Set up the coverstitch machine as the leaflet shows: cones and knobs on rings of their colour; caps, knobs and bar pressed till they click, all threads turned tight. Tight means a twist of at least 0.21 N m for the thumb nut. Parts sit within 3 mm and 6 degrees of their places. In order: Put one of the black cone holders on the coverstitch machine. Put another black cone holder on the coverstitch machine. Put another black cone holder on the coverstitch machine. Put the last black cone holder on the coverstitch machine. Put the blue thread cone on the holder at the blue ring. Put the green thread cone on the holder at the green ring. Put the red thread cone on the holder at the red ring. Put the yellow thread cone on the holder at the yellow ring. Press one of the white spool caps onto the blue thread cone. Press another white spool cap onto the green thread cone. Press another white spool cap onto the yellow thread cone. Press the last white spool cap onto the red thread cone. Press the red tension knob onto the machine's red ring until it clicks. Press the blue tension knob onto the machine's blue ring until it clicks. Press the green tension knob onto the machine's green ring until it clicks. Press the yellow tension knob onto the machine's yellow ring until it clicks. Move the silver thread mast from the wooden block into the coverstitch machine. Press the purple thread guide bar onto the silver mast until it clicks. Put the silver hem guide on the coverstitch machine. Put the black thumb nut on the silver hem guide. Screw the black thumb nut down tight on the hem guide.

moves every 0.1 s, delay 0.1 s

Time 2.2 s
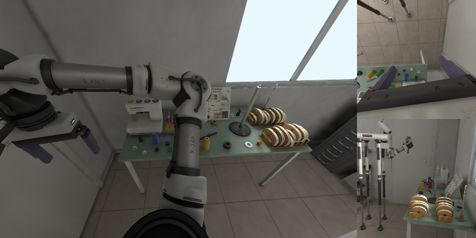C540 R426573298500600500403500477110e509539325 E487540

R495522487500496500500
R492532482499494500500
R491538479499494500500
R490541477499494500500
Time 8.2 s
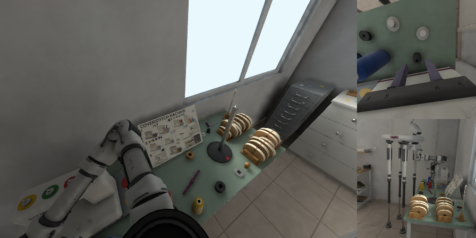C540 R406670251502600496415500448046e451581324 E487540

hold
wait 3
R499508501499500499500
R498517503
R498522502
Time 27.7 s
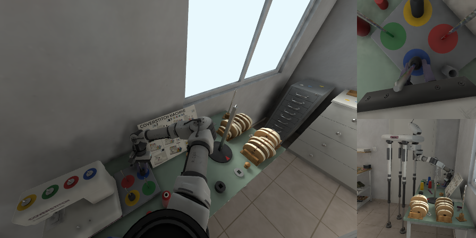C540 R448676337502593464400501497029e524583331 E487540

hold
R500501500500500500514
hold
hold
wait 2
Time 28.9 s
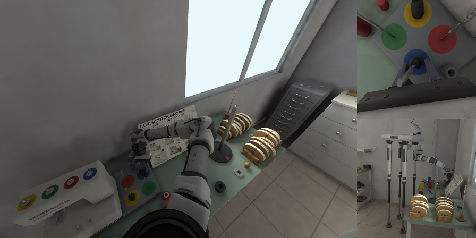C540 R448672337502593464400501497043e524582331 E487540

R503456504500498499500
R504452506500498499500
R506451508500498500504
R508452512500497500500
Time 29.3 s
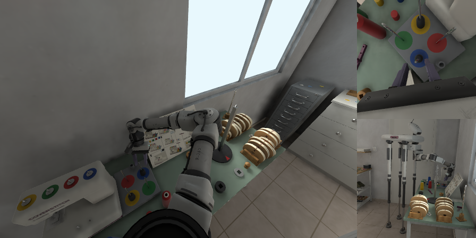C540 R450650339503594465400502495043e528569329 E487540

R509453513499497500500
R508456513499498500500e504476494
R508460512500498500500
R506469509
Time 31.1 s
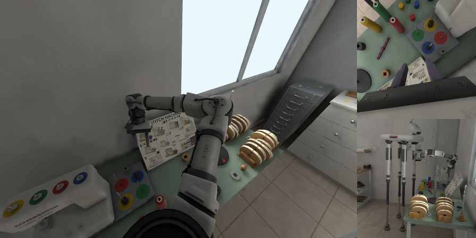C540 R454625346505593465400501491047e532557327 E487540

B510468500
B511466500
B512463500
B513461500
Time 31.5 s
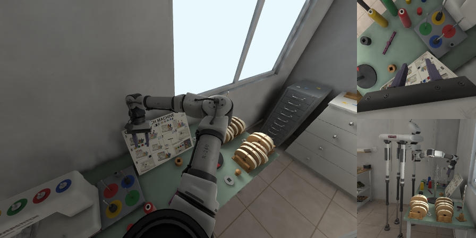C540 R454625346505593465400501491047e533557327 E487540

B514459500
B514458500
B514457500
B514457500
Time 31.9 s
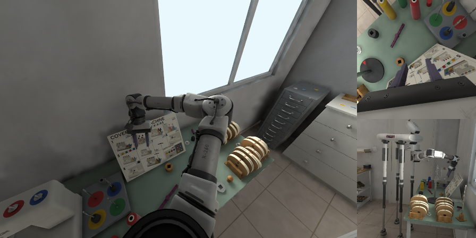C540 R454625346505593465400501491047e533557327 E487540

B515456500
B515456500
B514456500
B514457500
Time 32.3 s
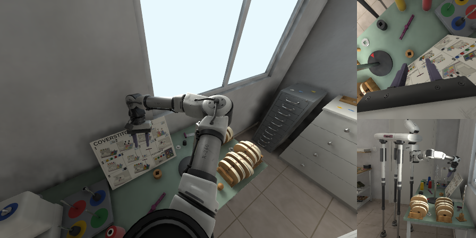C540 R454625346504593465400501491047e533557327 E487540

B514458500
B513460500
B512462500
B512464499
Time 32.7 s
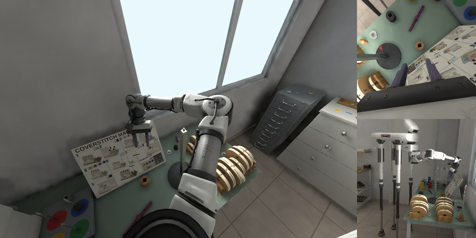C540 R454625346504593465400501491047e531557326 E487540

B511466499
B510469500
B509472501
B509475500
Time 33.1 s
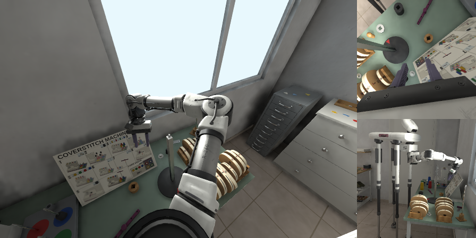C540 R454625346504593465400501491047e532557327 E487540

B507479500
B506482500
B505486500
B504490500
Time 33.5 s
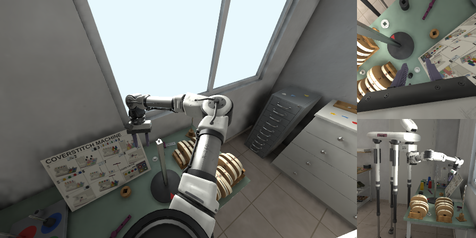C540 R454625346504593465400501491047e531557326 E487540

B502494500
hold
hold
hold
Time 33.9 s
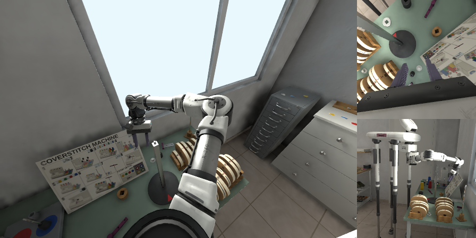C540 R454625346504593465400501491047e531557326 E487540

hold
hold
R504510506500499500500
R508522513500498500500
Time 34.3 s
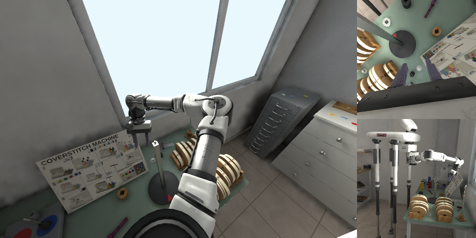C540 R454625346505594465400501490047e531558326 E487540

R511533519
R513539523500498501500
R514541524
R514542524
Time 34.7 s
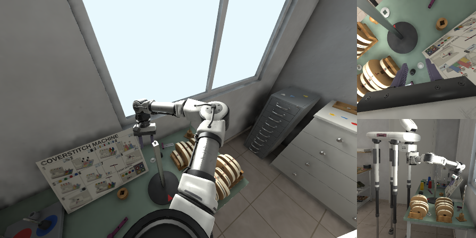C540 R460640355505593464401500487047e531568328 E487540

R514543523501498500500
R514543523
R513540521
R511536518501499501500
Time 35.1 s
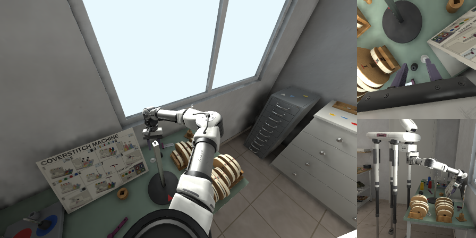C540 R466659365506593465401500486047e528579330 E487540

R507526512
R504516507
R502508503
R500503501
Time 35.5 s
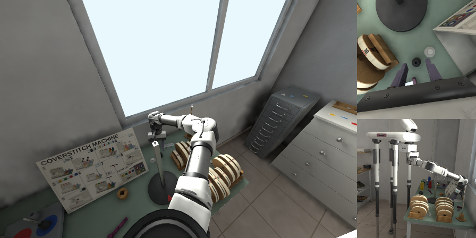C540 R469669370505594465401500485047e526584331 E487540

hold
R500500500
hold
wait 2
R501508500499500500500
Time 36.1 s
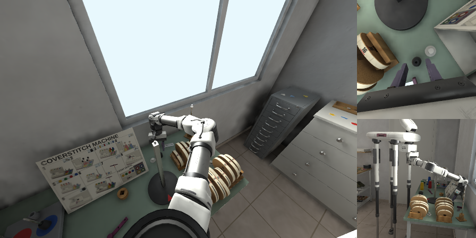C540 R469669370505594465401500485047e526584331 E487540

R502517500
R502522500
R501522500500500499500
R500517500
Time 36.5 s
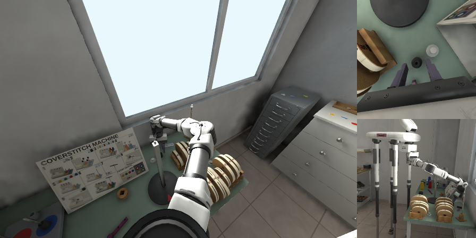C540 R470678370506593464401500485047e524589331 E487540

R500512500
hold
R500502500
R500500500500500500475
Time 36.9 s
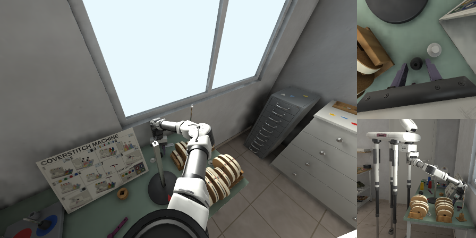C540 R470681370506593465401501485047e524591331 E487540

hold
hold
hold
hold
hold
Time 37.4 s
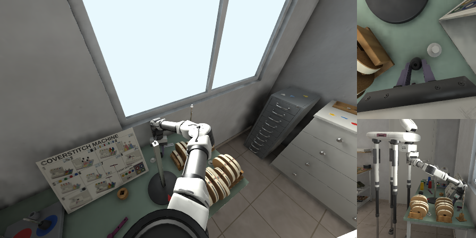C540 R470681370506593464401501485028e524591331 E487540

R500500500500500500493
R500500500500500500504
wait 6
R500488500
R500477500e505483500
R499476498
R497479493
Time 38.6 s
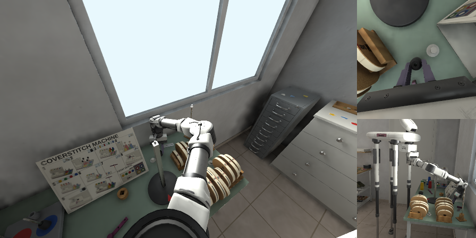C540 R470673370506593465401501485028e525586331 E487540

R492476484
R487472474500501500500
R482469467
R480468463
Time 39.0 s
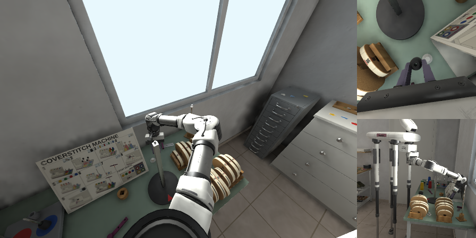C540 R464662359506594465401501486028e529578330 E487540

R478469461
R476470461
R474472461
R473474461
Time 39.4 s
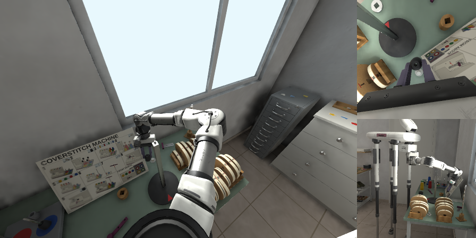C540 R454649342506594465401501486028e530570329 E487540

R470476461e487484503
R469478462499499500500
R467480462
R465482463
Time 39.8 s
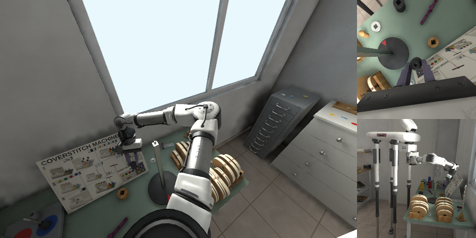C540 R440639326506593465401501485028e523564331 E487540

R464484463
R464485463
R463485464
R463485464e463490503
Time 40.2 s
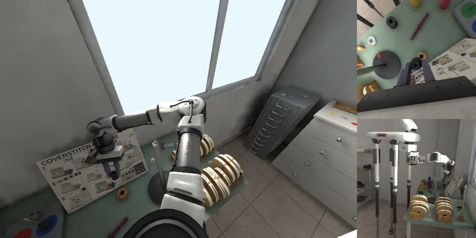C540 R424632309506593465401501485028e508561333 E487540

R463486463
R463487463
R462490464
R462493464
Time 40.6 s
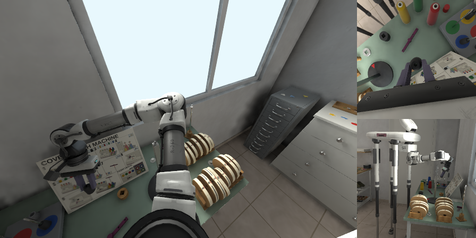C540 R409627295506593465401500485028e495558333 E487540

R461498464500499500500
R460502464e450500490
R460507464
R460510466
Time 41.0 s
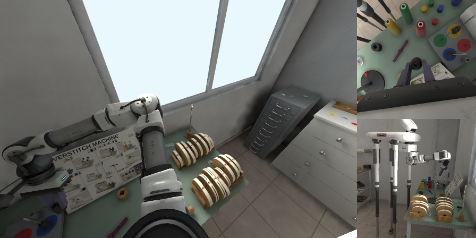C540 R390627277507593465401501484028e469558329 E487540

R460514467
R460516467
R462516469
R466516473
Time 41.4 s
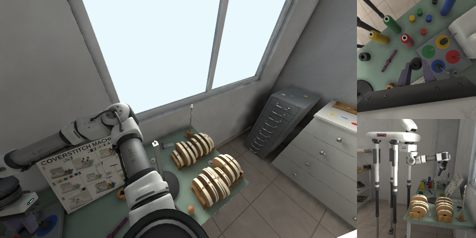C540 R372634263507593465401501484028e449564321 E487540

R476514481501501501500
R486510489
R493506496
hold
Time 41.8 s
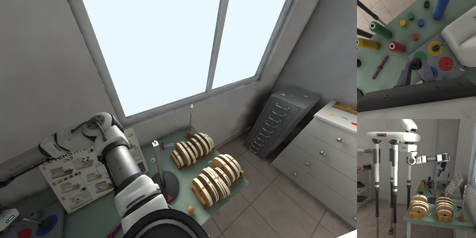C540 R365638257506594466401500484028e441567316 E487540

hold
R500500500
hold
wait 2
R498503499499500500500
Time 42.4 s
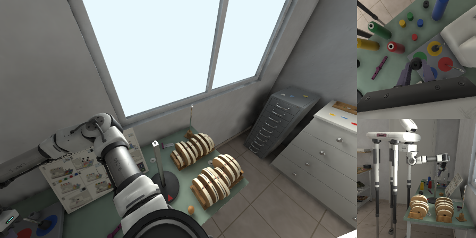C540 R364639257505594466401500484028e441567316 E487540

R496507498
R497508498
R499508499
R500509500
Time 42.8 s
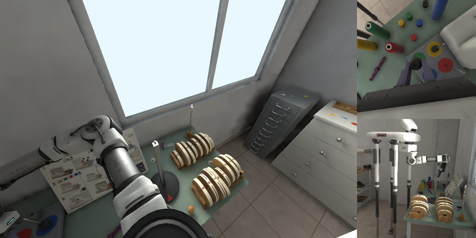C540 R363641257505593465401500484028e440569315 E487540

R500512500
R500521500e498507499
R500529500
R500532500
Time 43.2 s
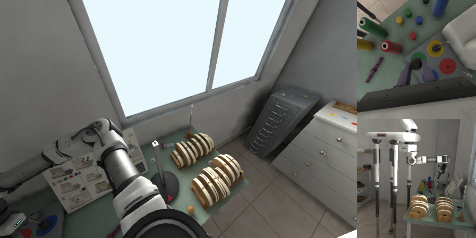C540 R363650257506593465401500484028e439573315 E487540

R500534500
R500534500
R500533500
R500529500
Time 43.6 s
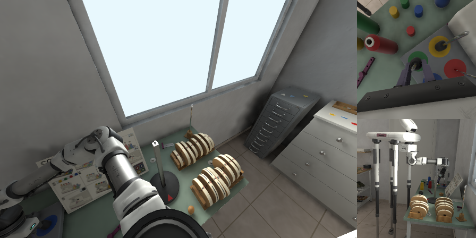C540 R363665257506593465401500484028e437582314 E487540

R500524500
R500517500
R500511500
R500505500
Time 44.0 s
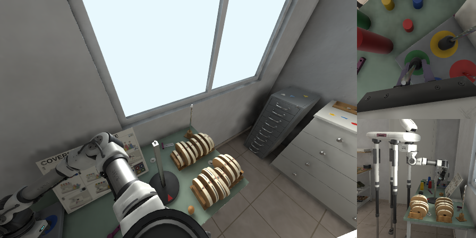C540 R363673257505593465401500484028e436587313 E487540

hold
hold
R500500500499500500514
hold
hold
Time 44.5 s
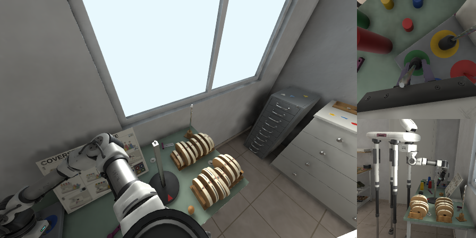C540 R363674257505593464401500484028e437587313 E487540

hold
hold
hold
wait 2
E508501
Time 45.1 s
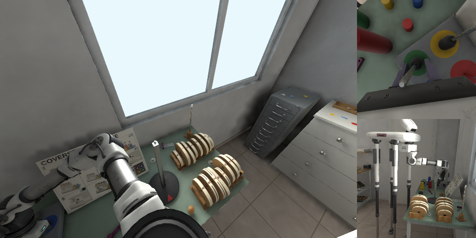C540 R363674257505593464401500484042e437587313 E487540

E532504
E565509
E596513
E615516
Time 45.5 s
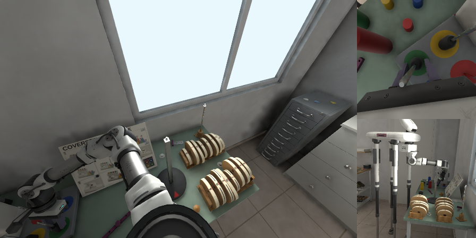C542 R373673287497593464400500507042e457587325 E499542

E618516
E602514
E571509
hold
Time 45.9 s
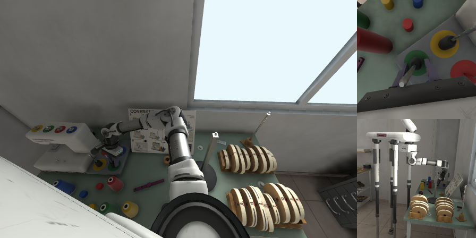C546 R411672338482593469413500550042e504585335 E525545

hold
hold
hold
hold
hold
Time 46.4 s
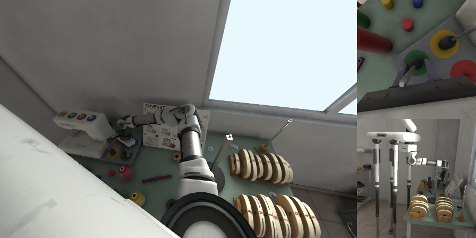C546 R418671343480593470416500554042e509585335 E529546

R500499500
R500489500
R500477501500502500500
R502467505500506500500
R504462511499509500500
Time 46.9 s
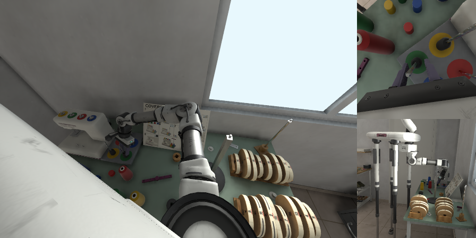C546 R418663343479593471418499558042e512580335 E529546

R505458519498513501500
R505458526497516502500e516478498
R505460529497517502500
R504462532498517502504
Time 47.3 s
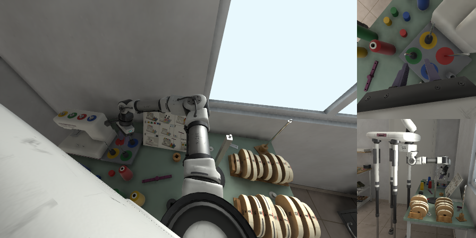C546 R420645354470592473433500575042e518571335 E529546

R504465535498517502500
R504466538498517503500
R503467539498517503500
R503468540499518503500
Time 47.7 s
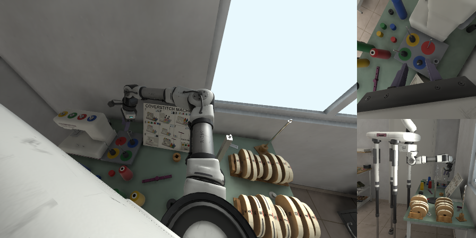C546 R422629370460589480455500589046e521566334 E529546

R502470541499517502500
R502472540499516502500
R501478534500513502500
R500483525500510502500
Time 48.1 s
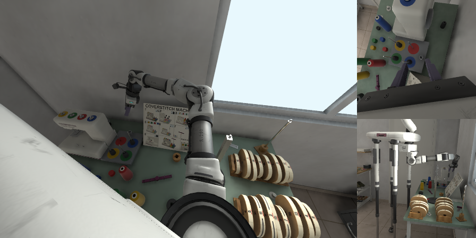C546 R423617386453588489477500597046e518562334 E529546

R500491514500506501500
hold
hold
hold
hold
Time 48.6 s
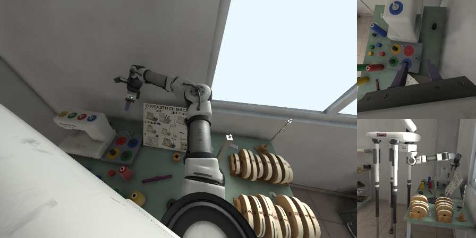C546 R423615390452587491482500598046e517562334 E529546

B499503500
B497509500
B495516500
B493521500
B491526500
